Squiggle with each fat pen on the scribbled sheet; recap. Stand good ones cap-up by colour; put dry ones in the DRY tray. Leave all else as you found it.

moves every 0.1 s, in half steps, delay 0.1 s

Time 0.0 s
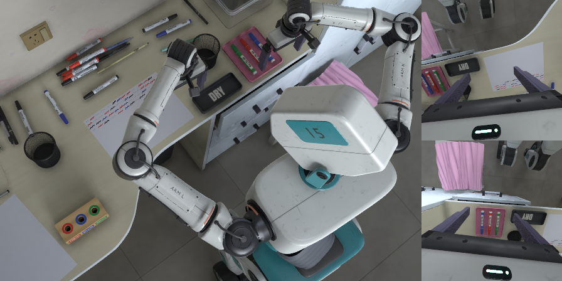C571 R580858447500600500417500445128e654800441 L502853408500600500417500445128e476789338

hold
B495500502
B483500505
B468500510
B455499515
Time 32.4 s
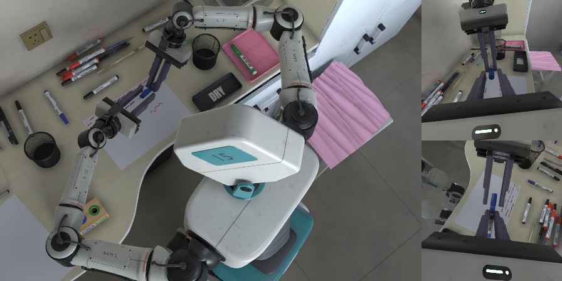C571 R480869422468582452417500556014e577815452 L477866417551542575583500444029e435826292

hold
hold
L499498498
R504502505 L495494491
R507506510 L489490482
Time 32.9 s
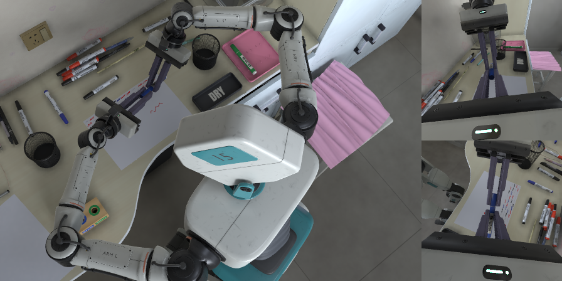C571 R480869421468582452417500556014e577815452 L477865417551542575583500444014e435826292

R509510518 L479484471
R511508516 L474480462
R510510507 L481488462
R512516505502498499500 L483496463
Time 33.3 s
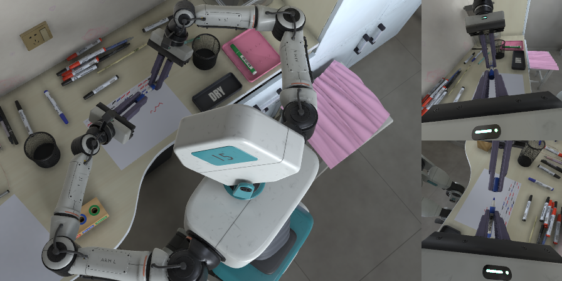C571 R482870424468582452417500556014e578815452 L473862410550542575583500444014e434825286

R511522503514488498500 L492510465496500501500
R509524502529478500500 L499526469495500504500e496488480
R506520500544468500500 L505536474493502506500e497486488
R502516499552460500500 L507538479490502507500e498490494
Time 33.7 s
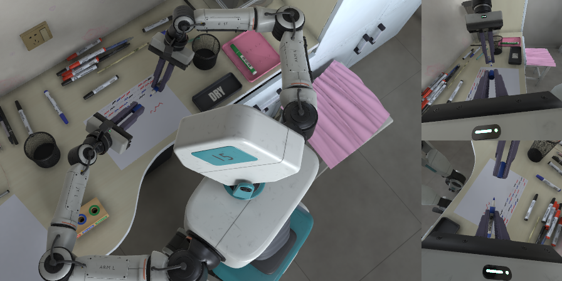C571 R484875425474590465409490541014e577815452 L472867403550546574583500444014e433823279

R496514495556458499500 L510540485488502508500e499490502
R493514491558458500500 L511542487488500508500e498488509
R493512490556456500500 L511542488490500507500e498484513
R492512486556456500500e445476489 L512542490490502507500e499488517
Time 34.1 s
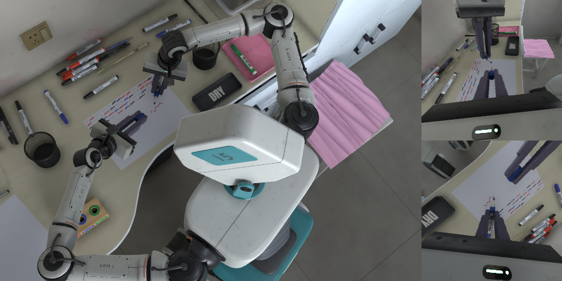C571 R483878423480598495402480508014e569811451 L473874400547554570583500444014e433821280

R493514481556458499500 L510544493490502507500e499488519
R491516477556458499500 L509544493490500507500e500488521
R491518476556458500500 L509542493490500507500
R491518476554458501500 L507542496490500507500
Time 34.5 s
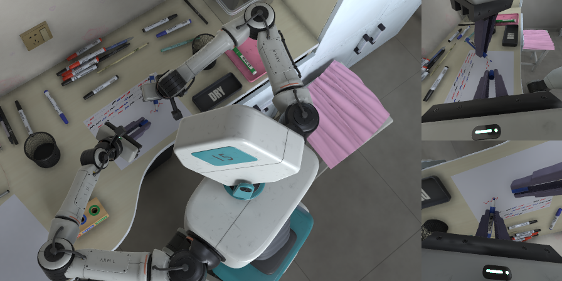C571 R482882419477593529406487468014e556807448 L476884398545561565582500443014e433819284

R491518477544464500500 L505538496491500507500
R493516483533474499500 L504530499493500506500
R497512490517486501500 L502522499
R499510496504496501500 L502518499
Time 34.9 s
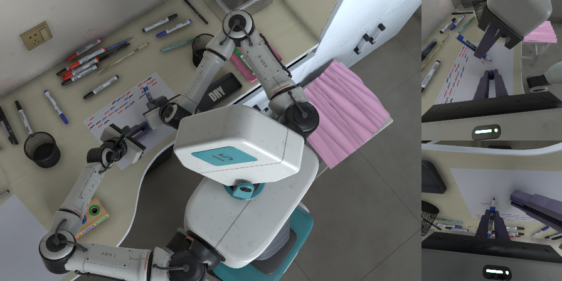C571 R480885414466580550417500444014e541808441 L477891398542567561582501443014e433818289

L501516498
hold
hold
hold
R499504511 L499516496496500499500
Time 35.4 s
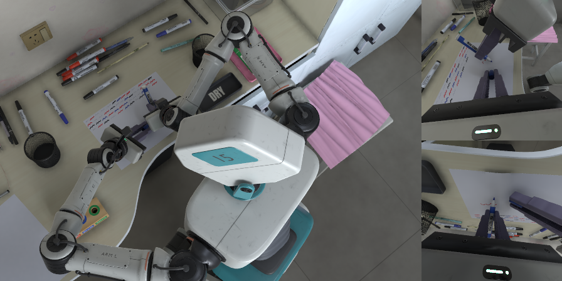C571 R480886414466580550417500444014e541808441 L477891398542566562582501443014e433818288

R499502519
R512502511
R525502499
R520502505
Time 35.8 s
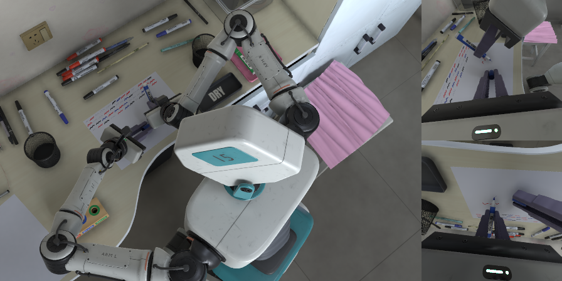C571 R482886416466580550417500444014e544808443 L477891398543566562582500443014e433819288

R505502517
R495502524
R496502524
R512502511
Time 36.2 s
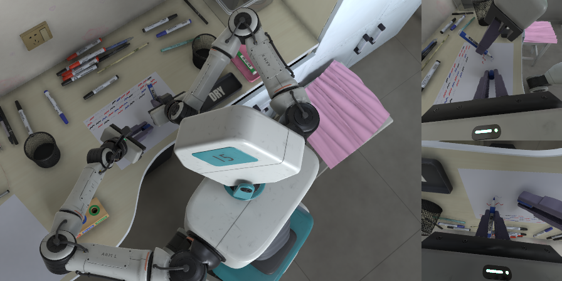C571 R483886419466580549417500444014e546808444 L477891398543566562582500443014e433819288

R525502499
R520504503
R504504515
R499504525 L499516498496500499500
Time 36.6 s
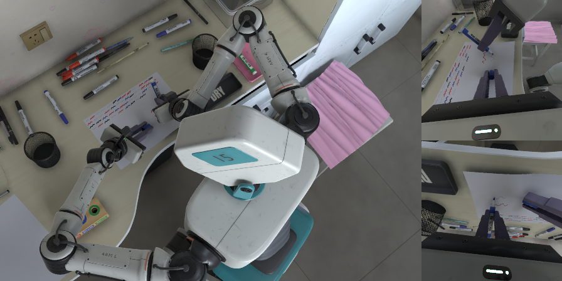C571 R486886420466580549417499444014e550807446 L477891398543566562582500443014e433819288

R499504525
R512504511
R525502499
R522492498 L501516496
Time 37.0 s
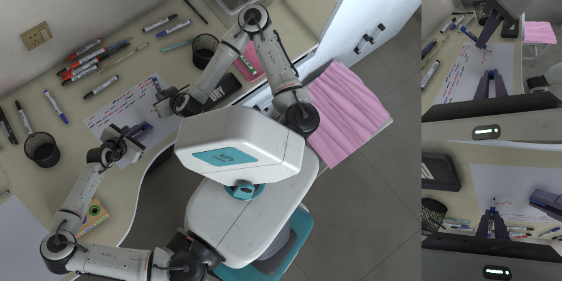C571 R488886424466580549417499444014e554807447 L477891398543566561582499443014e433819288

R512480505498502499500 L501514496
R501468510487512499500 L499500496499500498500
R498464513473522499500 L499484496503500497500
R496468516458534500500 L496460499509500493500
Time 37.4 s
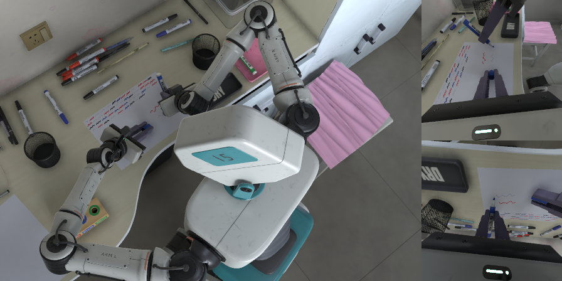C571 R491881425469583546414496449014e560804449 L477891397544566562582499443014e433819287

R494472516448540500500 L492442500512500492500
R489478513446542501500 L487440499514500492500
R488480508446544501500 L485440500514500492500
R486484502446544501500 L484442501512500490500
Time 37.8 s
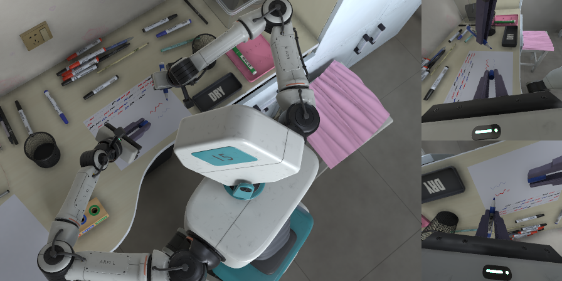C571 R489875428479596519403483482014e569803451 L475879397547557567582500443014e433820279

R485488500444544501500 L482444501512500490500
R484490496444542501500e524510504 L481444506514498492500
R483490490446542501500e520512503 L480444510514498492500
R481488485446544501500 L482448518510500493500
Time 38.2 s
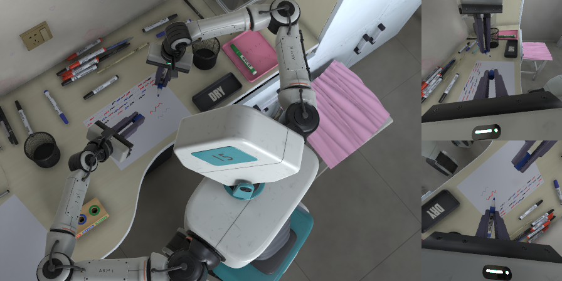C571 R486872428480597488403482517014e573806452 L471868398549549572583500444014e433822275

R481490478446542501500 L485456527507500496500
R481492478454534501500 L497474532
R484492482467526501500 L507492531
R490494486484514501500 L511504524
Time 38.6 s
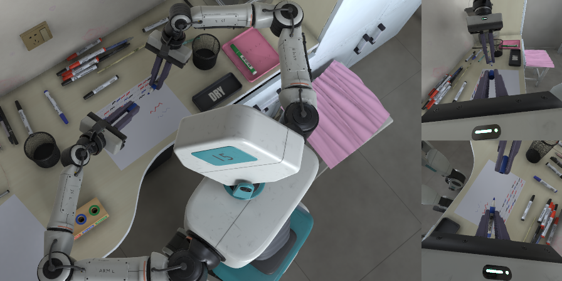C571 R482870424472587459414496550014e576810452 L468859403551543575583500444014e433822278

R495496491 L506506515502500499500
R496498495500500500500
L501502502
hold
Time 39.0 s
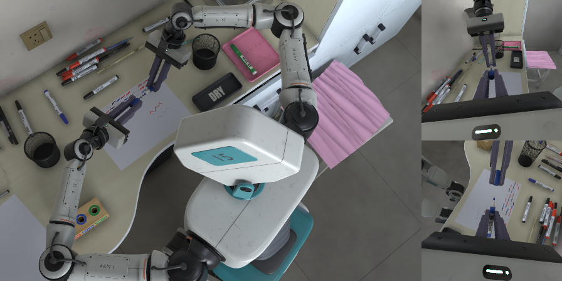C571 R480869422469583454417500556014e576811452 L470859407551542575583500444014e433823281

hold
hold
hold
L510510512501500498500
L518520526505498496500
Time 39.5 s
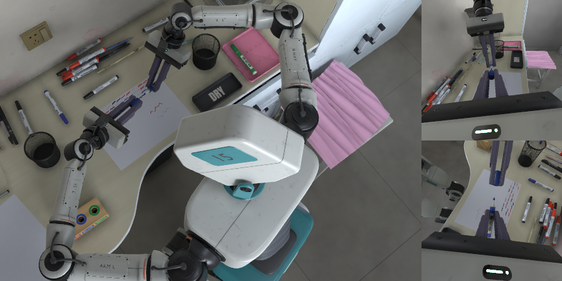C571 R480869422469583455417499556014e576811452 L471860408551542575583500444014e434824282

R500500500 L520520532
L517514529502500499500e505506526
L515512523e503498526
L513510517e504502520
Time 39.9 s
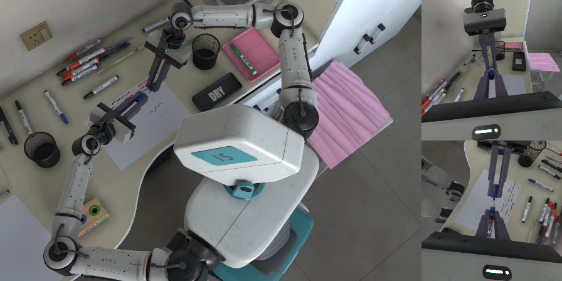C571 R480869422469583455417499556014e576811452 L475864414551539576583500444014e435827288

L508506514
L505504511
hold
hold
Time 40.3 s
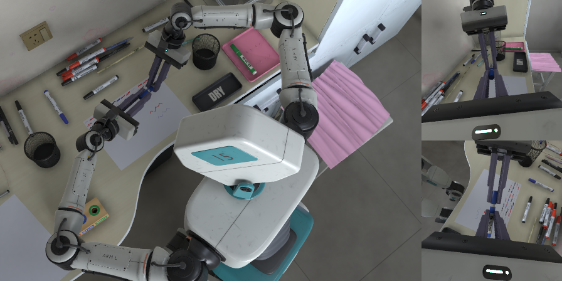C571 R480869422469583455417499556014e576811452 L476865416551539576583500444014e435828290

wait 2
L510508512
L517514524
L521516529
L523514529
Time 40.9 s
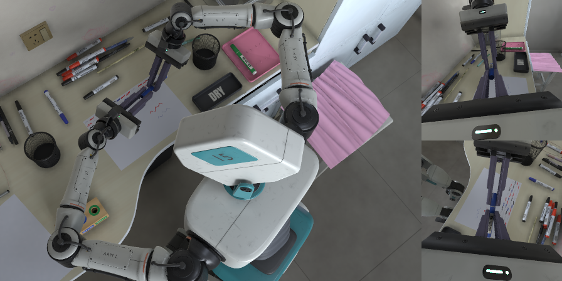C571 R481870423469584456417500556014e577811452 L478867419551540576583500444014e436829294

L521512523
L515508515
R487486475493498504500 L506498498
L496492485
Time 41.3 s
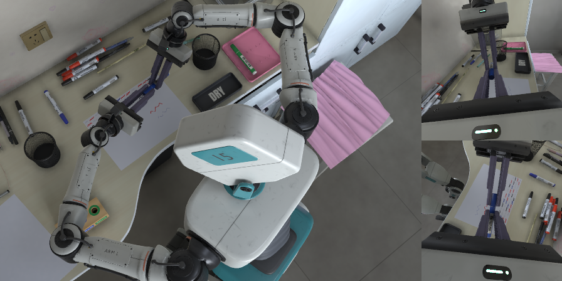C571 R482870425470585457418500557014e577811452 L478867420551539576583500444014e437830295

L493492483
R495496491 L494494485
L495496491
hold
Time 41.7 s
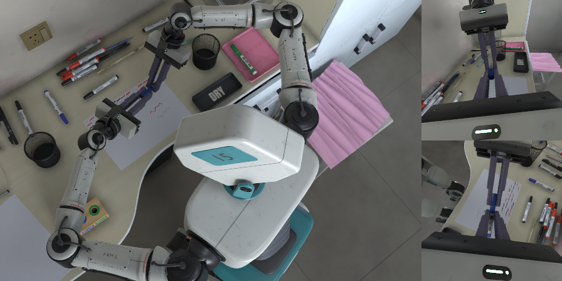C571 R480869421469584455417500556014e576811452 L477866417551540576583500444014e436828291

hold
L497498497501500498520
hold
hold
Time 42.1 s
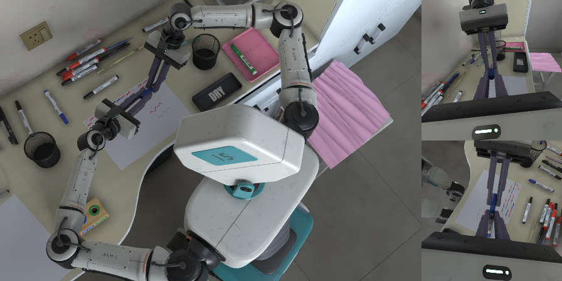C571 R480869421469583454417500556014e576811452 L477865417551540576583500444014e436828291

hold
hold
L500498500500500500500
R504504507 L495494491
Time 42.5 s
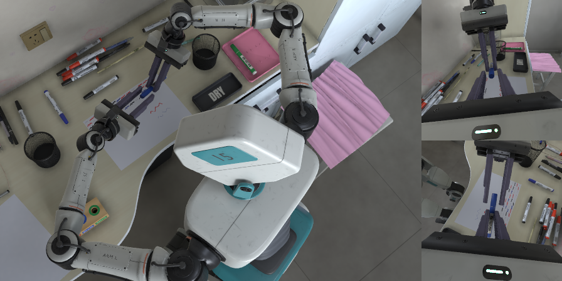C571 R480869422469583454417500556014e576811452 L476865416551540576583500444034e436828291

R511508516 L485488475
R523486522 L476482465
R538442522 L472478462
R558422521503502497500 L477480465
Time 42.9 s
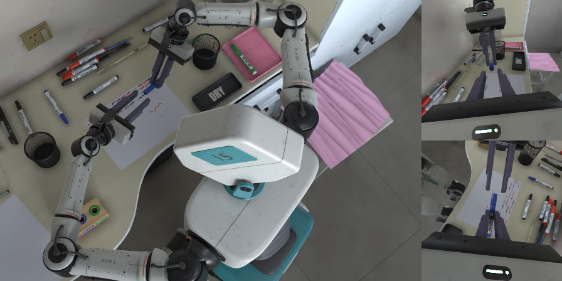C571 R485864426469583454417500556014e581810452 L472862410551540576583500444034e434826284

R582434516508508491500 L484486473
R598460514511512487500 L492492486
R605484511514516483500 L496496495
R609510508518518482500
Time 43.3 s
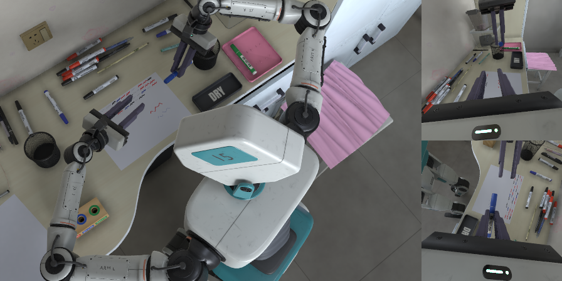C571 R502854429471588462421501562014e593806451 L470860406551540576583500444034e434825280

R605532505519520480500
R595556504517520480500
R578578505517520480500
R557584502516518483500
